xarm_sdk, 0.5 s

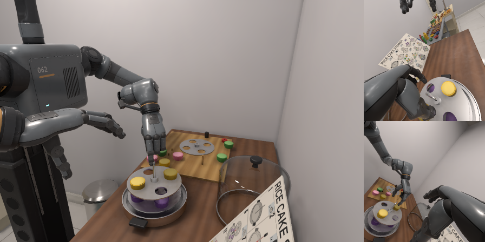R 435 -290 332, 25 44 -86, 44 74 51, 96, tips 17 -13 122, 29 106 123, 6 107 125, -18 107 121. L 466 -42 188, 1 -1 -100, -57 82 -1, 39, tips 17 -8 123, 27 -84 125, 6 -44 74, -13 -40 66. Base. Camera 705 -626 544, -22 91 -35, 97 24 1
right.set_servo_cartesian([435.2, -290.3, 331.8, 149.6, -0.2, 149.8])
right.set_gripper_position(850)
right.move_thumb(16.8, -12.7, 121.9)
right.move_index(29.1, 106.0, 123.5)
right.move_middle(5.6, 107.0, 124.6)
right.move_ring(-18.0, 106.8, 121.1)
left.set_servo_cartesian([465.8, -42.0, 188.3, -179.4, 0.4, -145.3])
left.set_gripper_position(345)
left.move_thumb(16.6, -8.4, 123.4)
left.move_index(27.0, -84.2, 124.5)
left.move_middle(5.6, -43.7, 74.5)
left.move_ring(-13.1, -40.1, 66.4)
base.move(0.0, 0.0, 0.0)

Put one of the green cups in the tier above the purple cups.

right.set_servo_cartesian([435.3, -289.7, 331.9, 149.7, -0.2, 149.8])
left.set_servo_cartesian([534.6, 54.1, 174.7, -179.3, 0.3, -146.9])
left.move_thumb(16.5, -7.7, 123.4)
left.move_index(27.1, -85.0, 125.4)
left.move_middle(5.6, -43.7, 73.8)
left.move_ring(-13.2, -40.4, 66.3)
base.move(0.1, 0.0, 0.0)
